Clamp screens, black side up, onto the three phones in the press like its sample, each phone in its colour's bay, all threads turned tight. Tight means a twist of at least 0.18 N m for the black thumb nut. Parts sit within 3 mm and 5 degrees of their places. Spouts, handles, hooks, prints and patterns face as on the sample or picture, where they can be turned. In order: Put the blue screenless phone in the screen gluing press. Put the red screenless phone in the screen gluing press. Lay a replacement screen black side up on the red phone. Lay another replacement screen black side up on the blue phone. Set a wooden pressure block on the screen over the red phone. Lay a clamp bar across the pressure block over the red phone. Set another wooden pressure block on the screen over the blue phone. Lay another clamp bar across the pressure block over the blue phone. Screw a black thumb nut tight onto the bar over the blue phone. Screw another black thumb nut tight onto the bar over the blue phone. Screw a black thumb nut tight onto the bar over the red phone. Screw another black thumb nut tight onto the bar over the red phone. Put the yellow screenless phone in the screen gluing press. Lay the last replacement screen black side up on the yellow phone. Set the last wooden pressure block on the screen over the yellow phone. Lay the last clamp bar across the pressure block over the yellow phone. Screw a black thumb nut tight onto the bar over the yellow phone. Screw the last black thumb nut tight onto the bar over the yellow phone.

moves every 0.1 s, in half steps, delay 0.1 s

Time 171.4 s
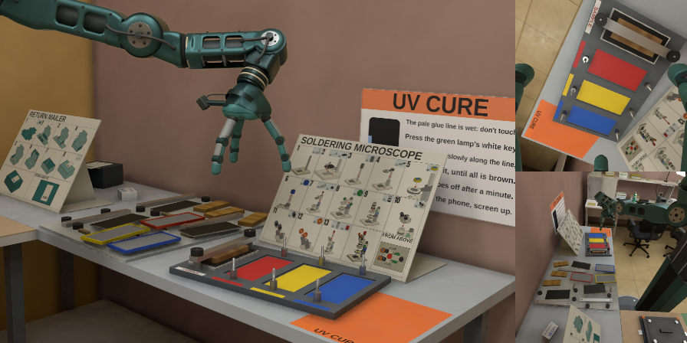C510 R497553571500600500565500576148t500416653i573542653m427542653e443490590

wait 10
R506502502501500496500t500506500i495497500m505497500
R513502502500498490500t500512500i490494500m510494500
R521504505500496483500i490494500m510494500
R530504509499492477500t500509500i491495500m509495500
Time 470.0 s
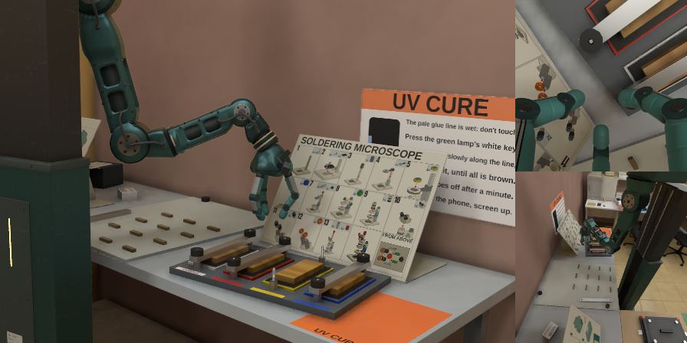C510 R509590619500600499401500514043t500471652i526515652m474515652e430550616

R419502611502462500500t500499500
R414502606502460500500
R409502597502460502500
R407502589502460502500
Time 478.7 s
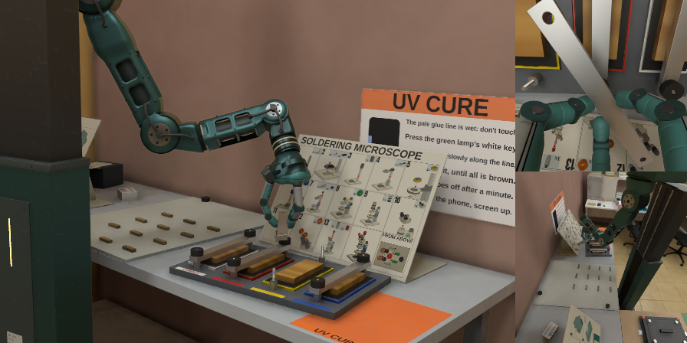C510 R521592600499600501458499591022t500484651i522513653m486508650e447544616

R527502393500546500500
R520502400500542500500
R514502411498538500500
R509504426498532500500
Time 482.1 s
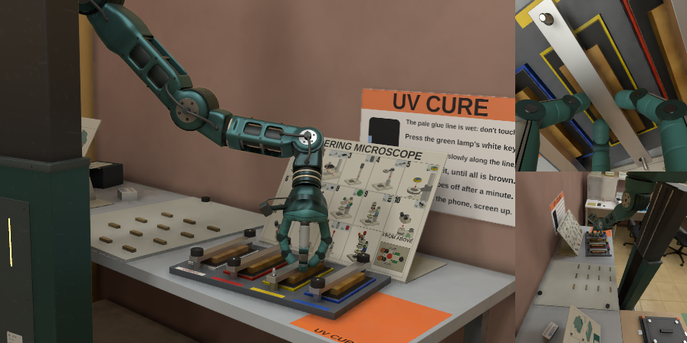C510 R528603566500600500508500600033t500475652i523513653m480512652e468529600

Rt500497500m496502500
Ri501501500
Rm501499500
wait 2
R500488500
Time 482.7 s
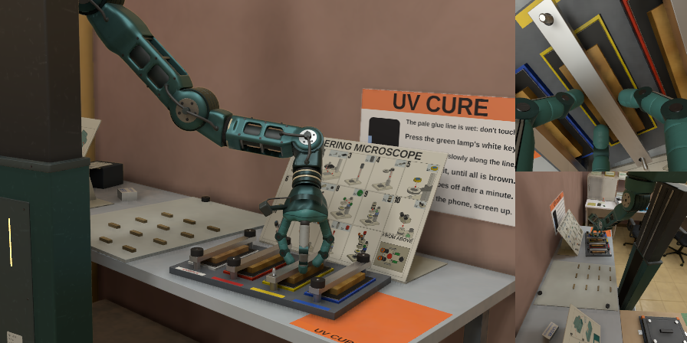C510 R528603566500600500508500600043t500470652i526515652m474515652e468529600

R500476502
R500464512500494500500
R499458526500484500500t500502500i498499500m501499500
R499460553500474500500t500503499i497498499m504498499
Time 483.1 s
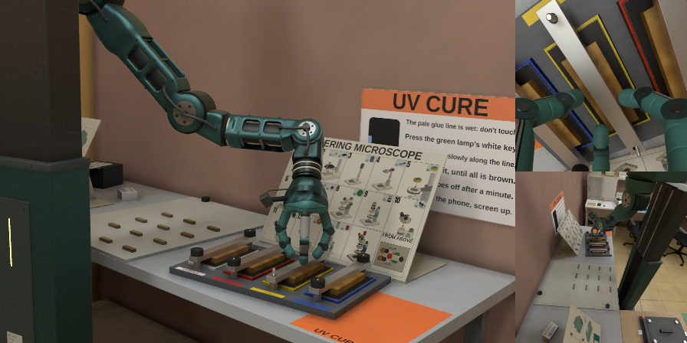C510 R528598568500600500505500600043t500470652i526515652m475515652e466530601

R494468576500468500500t500502500i499499500m501499500
R489478598500460500500t500503499i497498499m504498499
R484484609500456500500t500506498i493496497m507496497
R479488614500456500500t500499501i500500501m499501501
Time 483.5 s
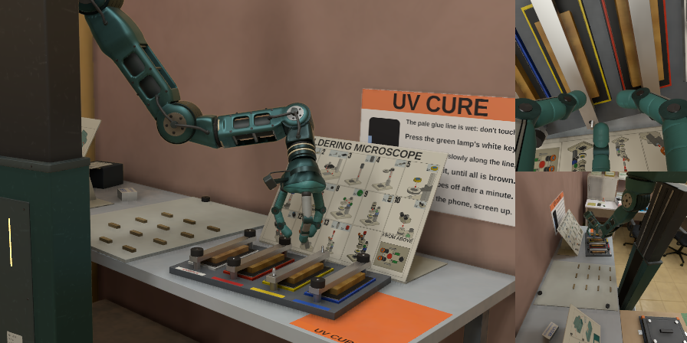C510 R527592584500600500480500598036t500474652i523513652m477513652e459537608

R473492615500456500500m497502501
R466496612502456500500
R460498609502454500500
R455498606502454500500
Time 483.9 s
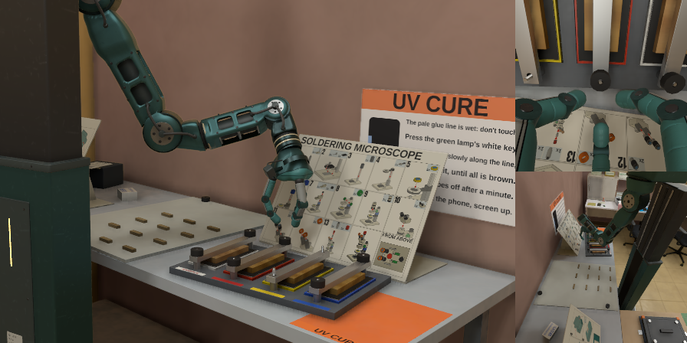C510 R520590611500600500447500585039t500472653i523514653m476514652e446545619

R449500605502456500500
R443500602502456502500
R440500599500454502500
R434500594500454500500
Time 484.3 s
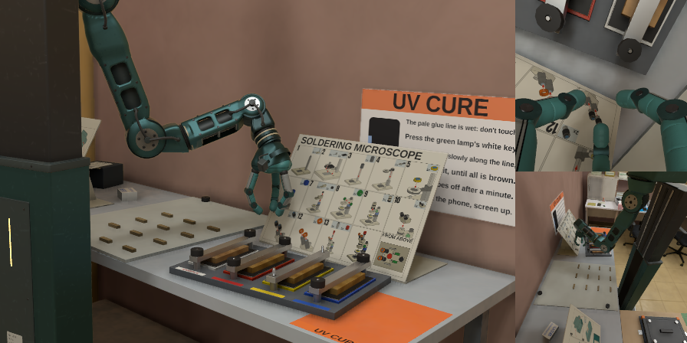C510 R510590629500600500425500566039t500472653i524514653m476514652e437548622

R428502593502456500500
R423502590502456500500
R415500586502456500500
R406500583502458500500
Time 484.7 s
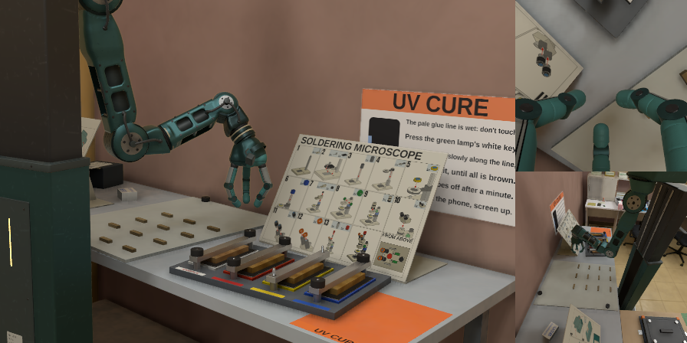C510 R494590648500600499408501539039t500472653i524514653m476514652e425551623

R398502581502458502500
R391502574502458502500
R388502567502456502500
R385502561502456502500
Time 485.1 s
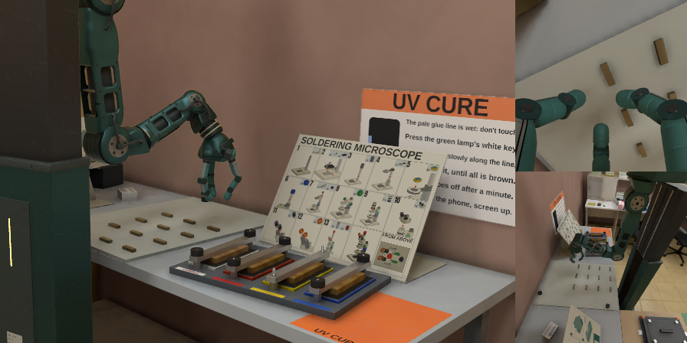C510 R473590665500600500400500509039t500472653i524514653m476514652e415552620

R387502553500456502500
R389502543500456502500
R388504537502456502500
R389504531502456502500
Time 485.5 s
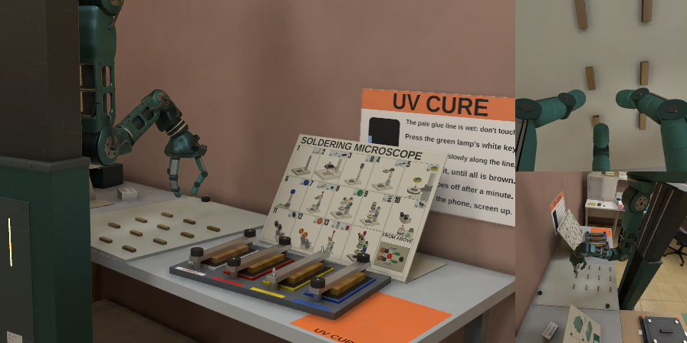C510 R447591676501600499404500473039t500472653i524514653m476514652e410552611

R392504525502454502500
R393504517502454502500
R394504511502456502500
R395506506500456502500
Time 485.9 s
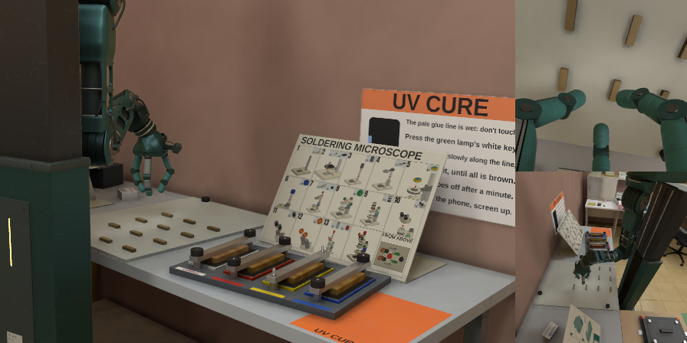C510 R427591679501600500416501446039t500472653i524514653m476514652e410552607

R398508504500456502500
R399508498500456502500
R398508492500456502500
R397510484500454502500
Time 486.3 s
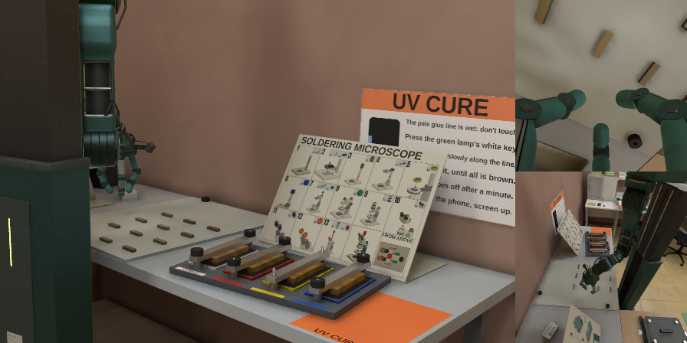C510 R406592679501600500437500423039t500472653i524514653m476514652e414552605

R398512480500456502500
R405514475500460502500
R412514472499464504500
R428516471499470504500
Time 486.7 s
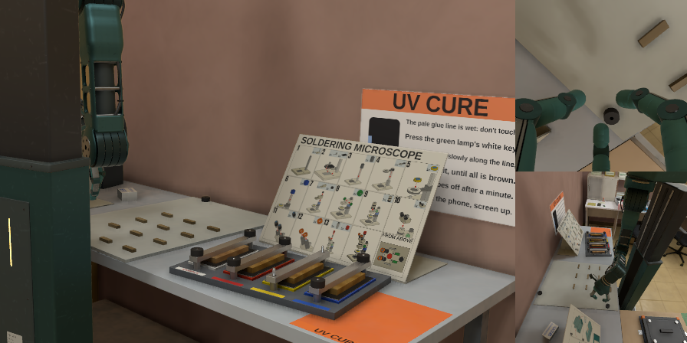C510 R385595675501600500463501407039t500472653i524514653m476514652e417552607

R444516474500476502500
R463514481500482502500
R476510488500488502500
R489506494
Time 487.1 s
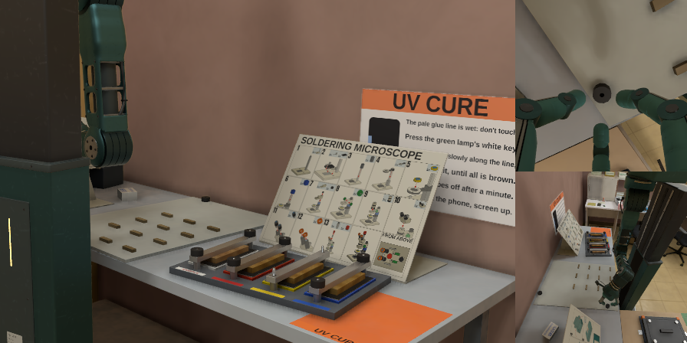C510 R375598670500600500479500402039t500472653i524514653m476514652e418552608

hold
hold
R500500500
R500502500
R500508500
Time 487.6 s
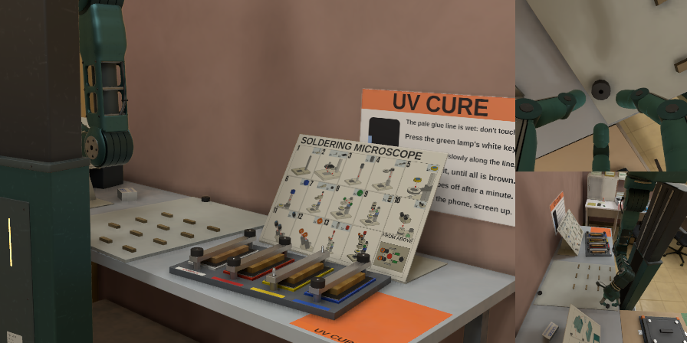C510 R374598669500600500480500402039t500472653i524514653m476514652e419552608

R500514500
R500526500
R500536500
R500540500
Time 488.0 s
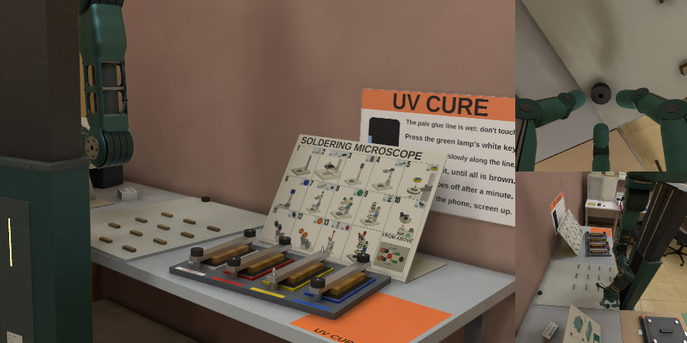C510 R374603669500600500480500402039t500472653i524514653m476514652e419552608

R500538500
R500530500
R500520500
R500510502
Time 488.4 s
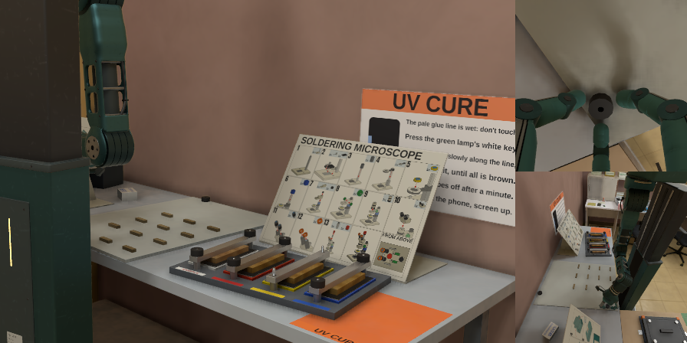C510 R374610669500600500480500402039t500472653i524514653m476514652e419552607

R500504500
hold
Rt500504500i497499500m502499500
Rt500509500i493496500m507496500
Rt500512500i490494500m510494500
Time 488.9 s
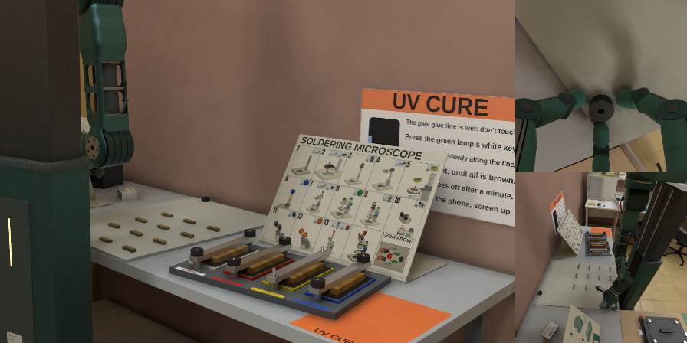C510 R374610669500600500480500402037t500473653i523513653m476514652e419552607

Rt500503499i496498499m503499499
Rt500506497i490494496m507496497
Rt500509496i486492494m510494495
Ri486492494m511493495
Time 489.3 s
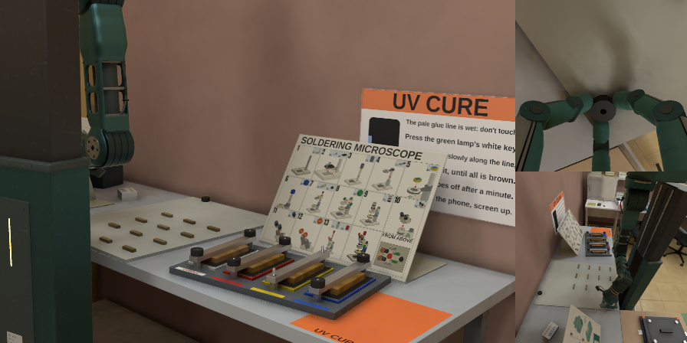C510 R374610669500600500480500402025t500481652i519511653m482510652e419552607

hold
hold
hold
R500490502
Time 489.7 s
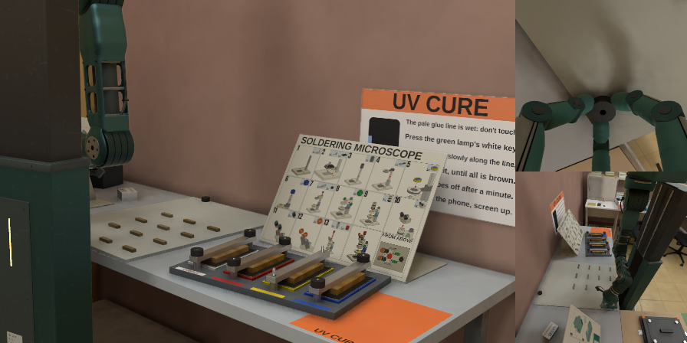C510 R374610669500600500480500402022t500482652i518511652m483510652e419552607

R500476502
R506456503500506500500
R515442507500514500500
R539436519500522500500
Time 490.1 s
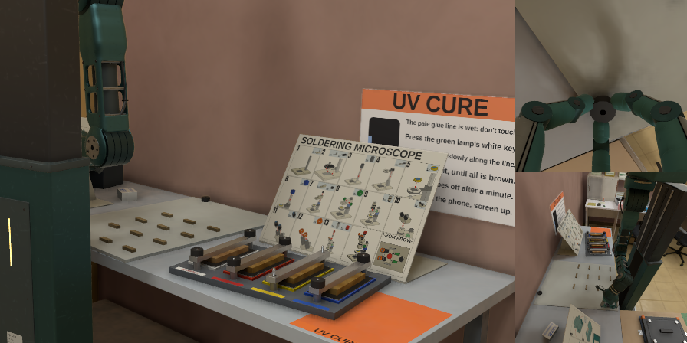C510 R375604670500600500477500403022t500482652i518510652m483510652e419552608

R568438530500528500500
R599450536500532500500
R620464534500536498500
R632478526498538498500
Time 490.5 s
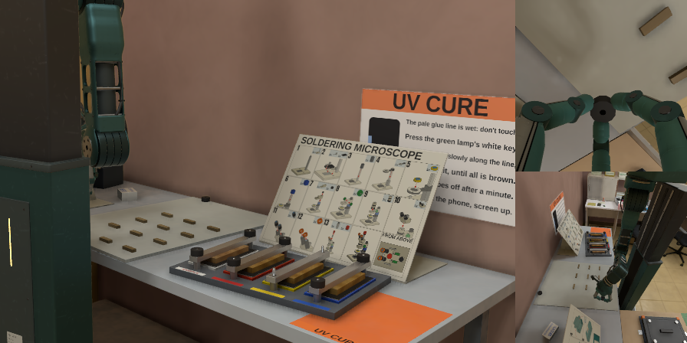C510 R387593675499600500461500408022t500482652i518510652m483510652e417552606

R637488517500538498500
R639496505500538498500
R639500495500538498500
R637502482500538498500
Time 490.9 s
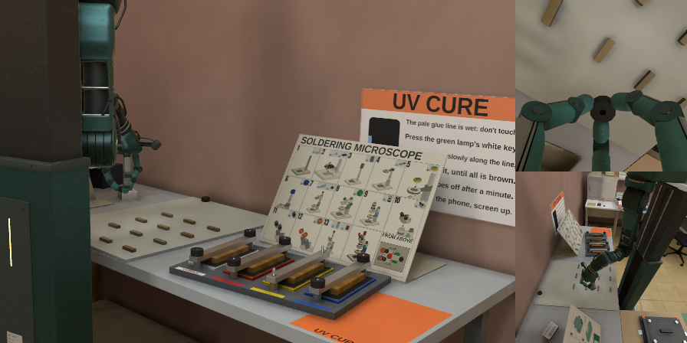C510 R415590679499600500437499422022t500482652i518510652m483510652e412551602

R637502474500538498500
R635502463499538496500
R632502457499538496500
R627502448500538498500
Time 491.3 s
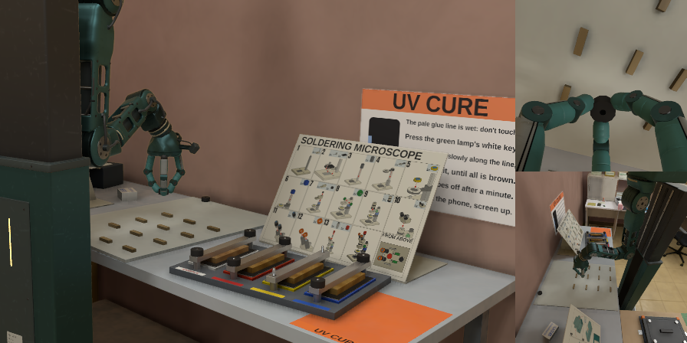C510 R446590672499600500417499445022t500482652i518510652m483510652e406552606

R625502439500538498500
R620502430498538498500
R615502423498538498500
R609502416498538498500
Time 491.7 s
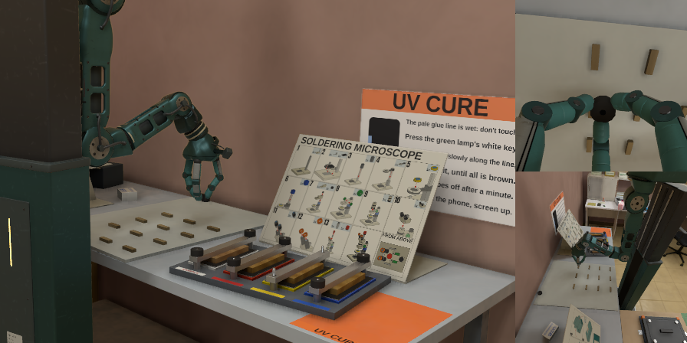C510 R471590659499600500405499469022t500482652i518510652m483510652e408552613

R601504413498540498500
R592504407498540498500
R587504402498540498500
R580502395498540498500
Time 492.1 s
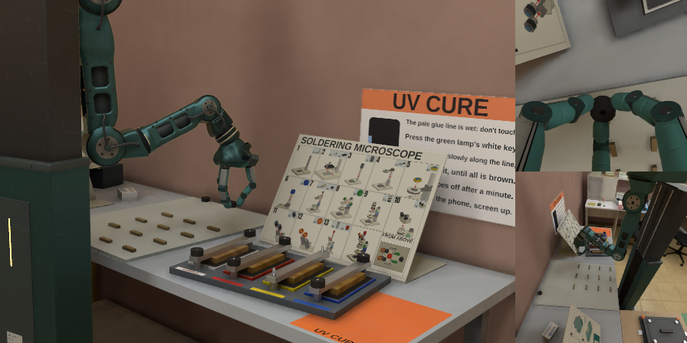C510 R491591641499600501400499497022t500482652i518510652m483510652e417552617

R575502388498540500500
R566504380498540500500
R561504375498540498500
R552506371498538498500
